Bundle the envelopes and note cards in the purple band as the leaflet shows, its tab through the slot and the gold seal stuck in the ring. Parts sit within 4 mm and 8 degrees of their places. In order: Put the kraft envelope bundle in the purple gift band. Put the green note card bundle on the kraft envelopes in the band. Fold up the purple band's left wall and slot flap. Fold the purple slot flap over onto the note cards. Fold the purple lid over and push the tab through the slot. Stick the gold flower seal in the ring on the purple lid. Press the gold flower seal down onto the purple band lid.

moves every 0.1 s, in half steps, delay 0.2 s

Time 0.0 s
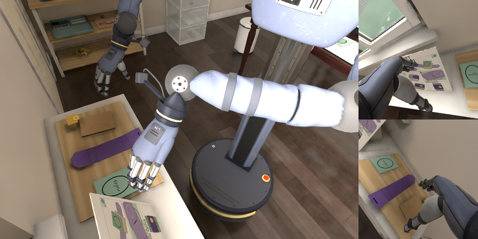C549 R447640412500600500440500420096t515488623i521606624m504606625r487607622l472604602e476538490 L487621318500600500560500580096t515512623i521394624m504394625r487393622l472396602e582570321

hold
L509500500499502502500
L520498502496504503500
L544498504494508503500
L569496504492514507500
R503498499 L596494505489520512500
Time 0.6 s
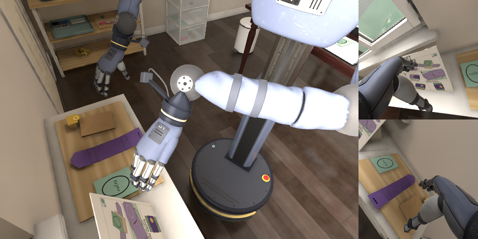C549 R446640412500600500440500420096t515488623i521606624m504606625r487607622l472604602e476539490 L492621319498600497563503578096t515512623i521394624m504394625r487393622l472396602e587571318

L619494509488524514500e626512442
L639492509486528517500e650504444
L654492510485532519500e676498456
L665492512484534521500e698486473
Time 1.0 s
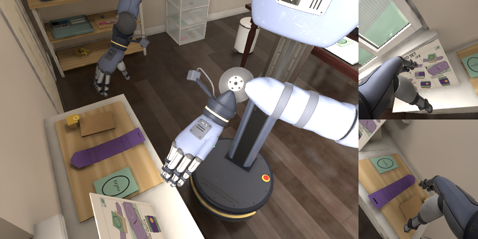C549 R446640412500600500440500420096t515488623i521606624m504606625r487607622l472604602e476538490 L516619320486598488574518565096t515512623i521394624m504394625r487393622l472396602e614574305

L670492512485534523500e715468496
L665492512486534524500e718448523
L659492511489534524500
L639494509493530521500
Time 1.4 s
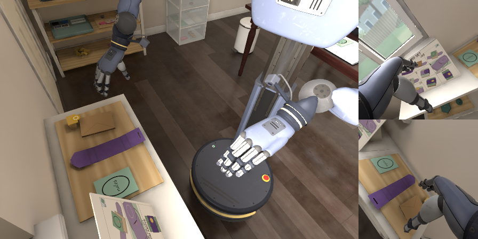C549 R447640412500600500440500420096t515488623i521606624m504606625r487607622l472604602e476538490 L551617322465592482582539541096t515512623i521394624m504394625r487393622l472396602e659568304

L610496508495522518500
L586498507495518513500
L573500504497518510500
L566502500497516510500
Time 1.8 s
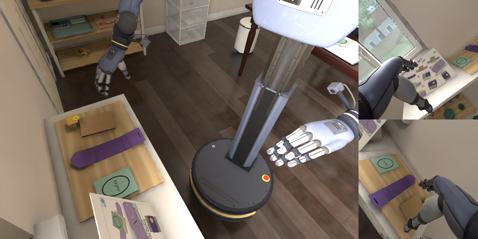C549 R447640412500600500440500420096t515488623i521606624m504606625r487607622l472604602e476539490 L576614324450585485582553524096t515512623i521394624m504394625r487393622l472396602e689552317

L555504501499512506500
L533502502500508504500
L513500501
L503500499
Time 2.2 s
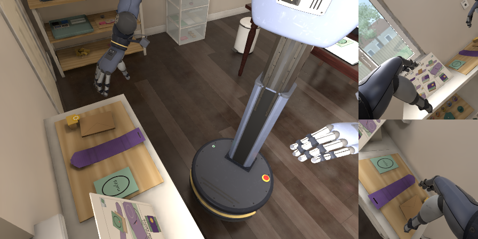C549 R447640412500600500440500420096t515488623i521606624m504606625r487607622l472604602e476539490 L587614325444582489580557516096t515512623i521394624m504394625r487393622l472396602e696542322

hold
hold
hold
Lm500501500
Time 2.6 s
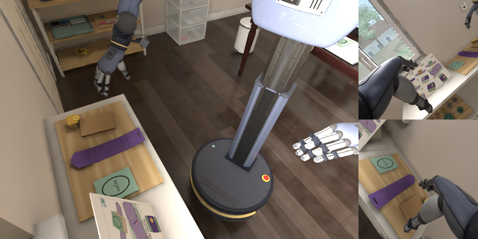C549 R446640412500600500440500420096t515488623i521606624m504606625r487607622l472604602e476539490 L587614325444582489580557516096t515512623i521394624m504394625r487393622l472396602e696541322

Li498500500m500515500r500508501l500501501
Li496500500m500547485r500538496l502520507
Li495500500m501554465r502562471l505552498
L500500500m502539454r502551450l507561471
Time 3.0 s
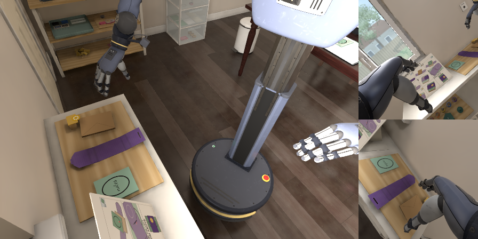C549 R447640412500600500440500420096t515488623i521606624m504606625r487607622l472604602e476539490 L587614325444582489580557516091t515512623i519394624m504417623r487409623l472402605e696541322

Li498500500m502516466r503524453l505539452
Lr501504475l502512465
Ll500499484
Lr500500498
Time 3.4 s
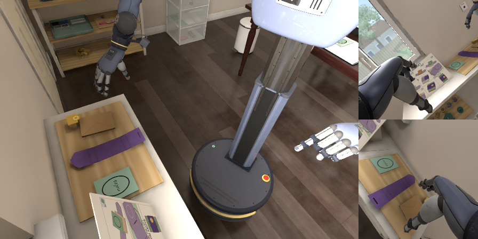C549 R447640412500600500440500420096t515488623i521606624m504606625r487607622l472604602e476539490 L587614325444582489580557516071t515512623i515395624m506456576r490460569l479462565e696541322

Lr500500499l500499497
R496500503
R491500504503502502500
R487502507504502505500
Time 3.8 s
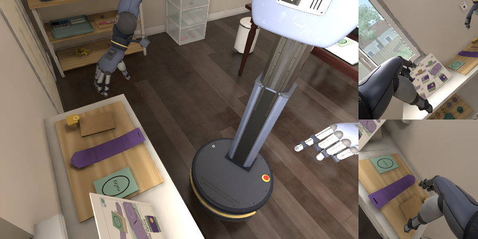C549 R446640412500600500440500420096t515488623i521606624m504606625r487607622l472604602e476538490 L587614325444582489580557516072t515512623i515394624m506457575r490460566l478461560e696541322

R483504509506502506500
R478506511507502504500
R475506511509502505500
R478510511511502504500
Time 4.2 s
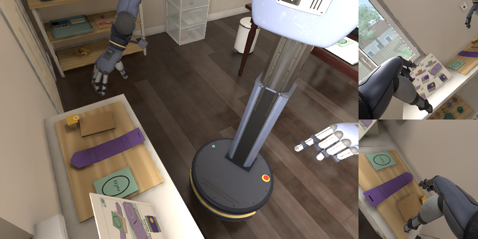C549 R442641414497600504439502421096t515488623i521606624m504606625r487607622l472604602e477542491 L587614325444582489580557516072t515512623i515394624m506457575r490460566l478461560e696541322

R481512510512500502500
R486514504513498501500
R491516500514496496500
R499518490513490493500
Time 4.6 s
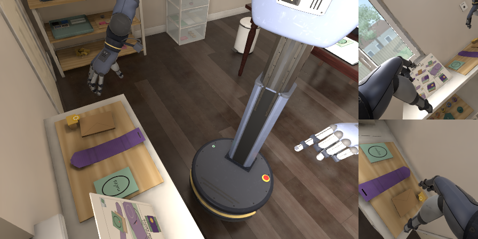C549 R438643416495599513439508421096t515488623i521606624m504606625r487607622l472604602e478548491 L587614325444582489580557516072t515512623i515394624m506457575r490460566l478461560e696541322

R506518481514486492500
R516516468511480488500
R521512454509474484500
R527508444507468483500e491544458
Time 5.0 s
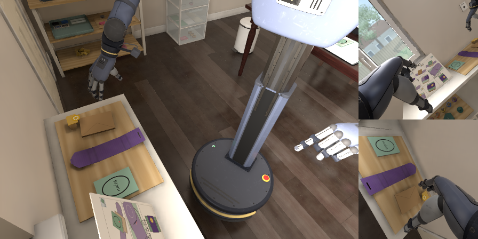C549 R440647413500597523448520417096t515488623i521606624m504606625r487607622l472604602e479558488 L587614325444582489580557516072t515512623i515394624m506457575r490460566l478461560e696541322

R535500433505462482500e488538452
R538490423501456482500e485534446
R541482418498452483500e483528440
R543472414494448483500e483522436
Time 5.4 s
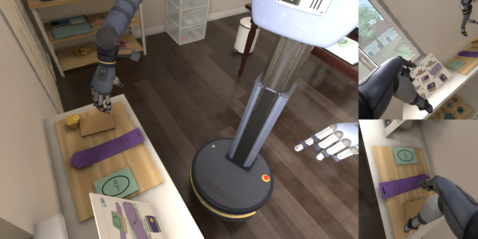C549 R447647398506596527477528407096t515488623i521606624m504606625r487607622l472604602e476567477 L587615325444582489580557516072t515512623i515394624m506457575r490460566l478461560e696541322

R544462412491446483500e482516433
R542454411489444487500e482508430
R542448416485444489500e481500432
R538444423484446491500e483494436
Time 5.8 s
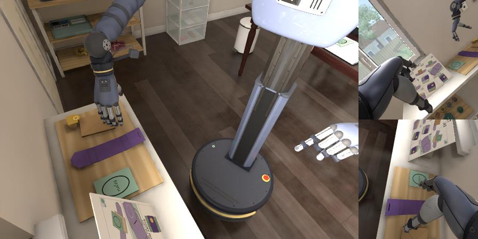C549 R456639379507597525519523405096t515488623i521606624m504606625r487607622l472604602e472571462 L587614325444582489580557516072t515512623i515394624m506457575r490460566l478461560e696541322

R536442431483448493500e484490438
R533440436483450493500e485484441
R530442446484454496500e487484445
R528448454486460497500e491484454
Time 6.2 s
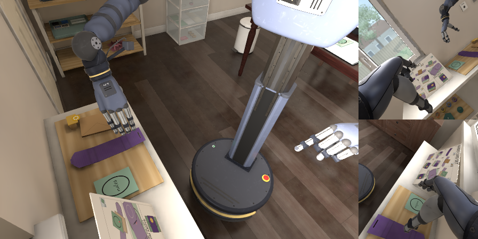C549 R465627363504599515556510418096t515488623i521606624m504606625r487607622l472604602e469569449 L587615325444582489580557516072t515512623i515394624m506457575r490460566l478461560e696541322

R523454463488466498500e493484459
R518460469489472499500e493486467
R514470478492480498500e496490475
R510480487494486499500e497490485
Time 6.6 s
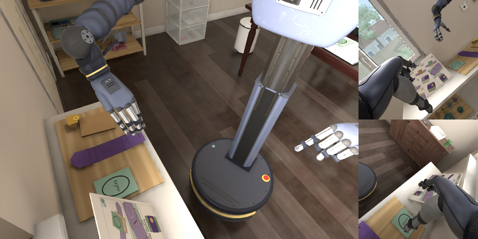C549 R470617354503600506577502436096t515488623i521606624m504606625r487607622l472604602e467565440 L587615325444582489580557516072t515512623i515394624m506457575r490460566l478461560e696541322

R505488491
R502496497498498499500
hold
hold
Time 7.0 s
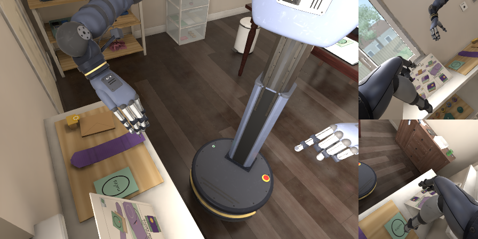C549 R471614352503600503581499441096t515488623i521606624m504606625r487607622l472604602e466564437 L587614325444582489580557516072t515512623i515394624m506457575r490460566l478461560e696541322

hold
Rt500499499i500502499
Rt500492497i500509496m500505498r500502499
Rt498485492i500517490m500513492r500510495l499505497
Rt499481487i500521485m500518487r500513492l499511492
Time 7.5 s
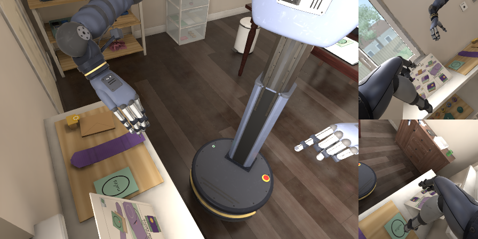C549 R471614352503600503581499441096t515486622i521607624m504608625r487607621l472604602e467564438 L587614325444582489580557516072t515512623i515394624m506457575r490460566l478461560e696541322

Rt499484488i500514489m500517487r500520485l498517485
Rt501490491i500509490m500512491r500514489l499513488
Rm500506495r500509492
Rl499505494
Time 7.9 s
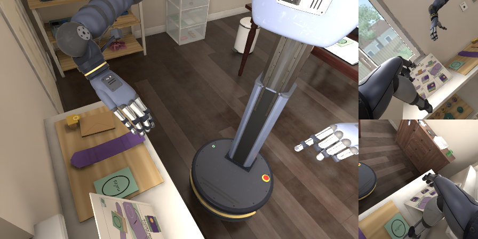C549 R471614352503600503581499441096t514465609i521627610m504628610r487628608l470620589e466564438 L587614325444582489580557516072t515512623i515394624m506457575r490460566l478461560e696541322

hold
B500500496
B501500486
B502500471
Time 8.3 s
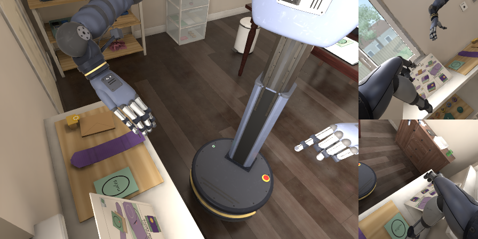C549 R471614352503600503580499441096t515463607i521630607m504630608r487630605l469625583e467564438 L587615325444582489580557515072t515512623i515394624m506457575r490460566l478461560e696541322

R496500503 L497500501 B503500458
B503500446
B504500437
R500500504 B504500431
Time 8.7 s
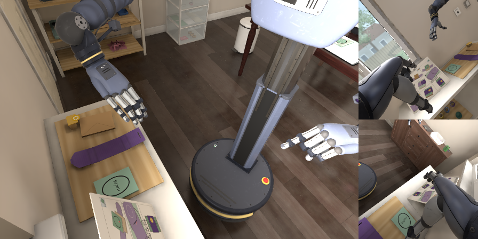C549 R463614367504600503573499432096t515463607i521630607m504631608r487631605l469625583e469564453 L575615326443582496582557506072t515512623i515394624m506457575r490460566l478461560e683541310

L499500502 B504500428
B504500427
B505500429
L500498500 B504500434
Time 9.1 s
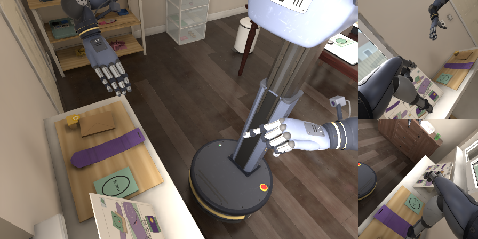C549 R453614397504600502556499417096t515463607i521630607m504631608r487631605l469625583e477564479 L553615332443582508581557488072t515512623i515394624m506457575r490460566l478461560e655542293

B504500442
B503500453
R501498498 L503500499 B502500465
R502498497 B501500478
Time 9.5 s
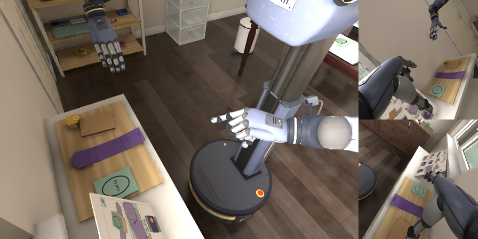C549 R449614422504600501541499409096t515463607i521630607m504631608r487631605l469625583e488564499 L536614341446582518578557474072t515512623i515394624m506457575r490460566l478461560e630541284

L504500497 B502500492
R500500496 B510500500
B524500502
B539500500
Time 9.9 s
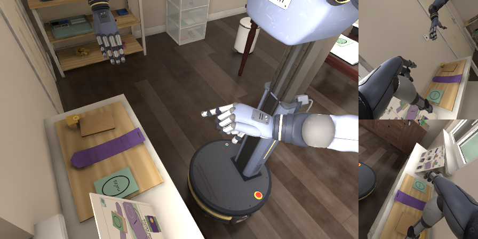C549 R448613427504600500537499407096t515463607i521630607m504631608r487631605l469625583e489564502 L533614343446582520576558471072t515512623i515394624m506457575r490460566l478461560e623541282

B549500499
B554500499
L494502499 B553500500
B548500500
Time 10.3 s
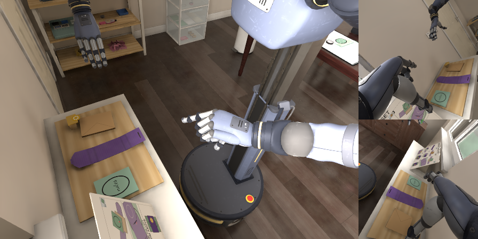C549 R428614419504600501537499407096t515463607i521630607m504631608r487631605l469625583e470564494 L513615335446582520577557471072t515512623i515394624m506457575r490460566l478461560e605541275

B537500500
R510494503 B522500500
hold
hold
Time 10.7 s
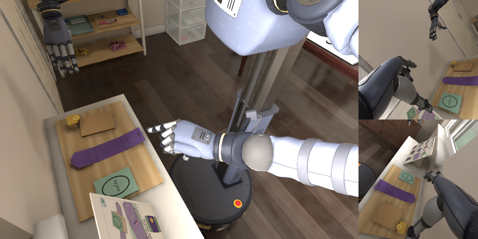C549 R413614412505600501537499407096t515463607i521630607m504631608r487631605l469625583e455564488 L497615329447582520577557471072t515512623i515394624m506457575r490460566l478461560e590541269

hold
hold
hold
hold
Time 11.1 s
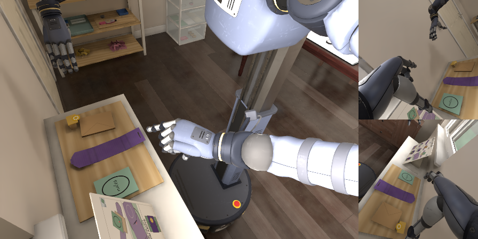C549 R415613413504600501537499407096t515463607i521630607m504631608r487631605l469625583e455564488 L499614329446582520576558471072t515512623i515394624m506457575r490460566l478461560e590541269

hold
hold
hold
hold
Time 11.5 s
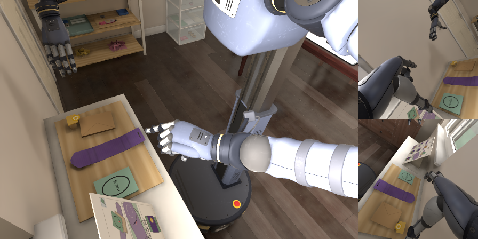C549 R414614413504600501537499407096t515463607i521630607m504631608r487631605l469625583e455564488 L498615329446582520577557471072t515512623i515394624m506457575r490460566l478461560e590541269

R498502499 L498502499
R498508499e500506500 L498508499e500506500
R500516500e500516500 L500516500e500514500
R502524501e500524500 L502522501e500524500
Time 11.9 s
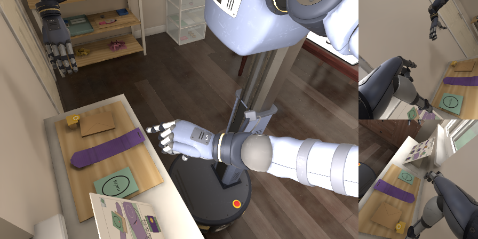C549 R414614413504600501537499407096t515463607i521630607m504631608r487631605l469625583e455564488 L498615329446582520577557471072t515512623i515394624m506457575r490460566l478461560e590542269

R502530501e500532500 L502530501e502532501
R500538500e500538500 L502540501e500538500
R500546500e501542498 L500548500e498546499
R498548499e501542498 L498546499e496546500
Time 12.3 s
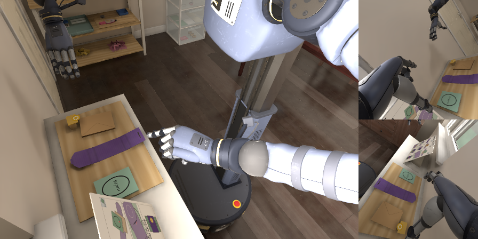C549 R414621413504600501537499407096t515463607i521630607m504631608r487631605l469625583e455571488 L499622329446582520577557471072t515512623i515394624m506457575r490460566l478461560e590549269

R498542499e500540500 L500542500e498542499
R500540500e500542500 L498540499e500542500
R501540503e500542500 L502542501e500542500
R502542501e500540500 L502542501e500542500
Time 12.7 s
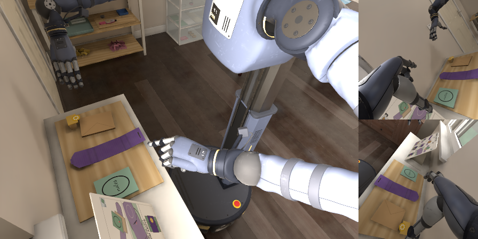C549 R414631413504600501537499407096t515463607i521630607m504631608r487631605l469625583e455580488 L498632329446582520577557471072t515512623i515394624m506457575r490460566l478461560e589558269

R500538500e500538500 L500538500e500538500
R500536500e500538500 L500536500e500536500
R500536500e500538500 L500536500e500536500
R500536500e500538500 L500536500e500538500
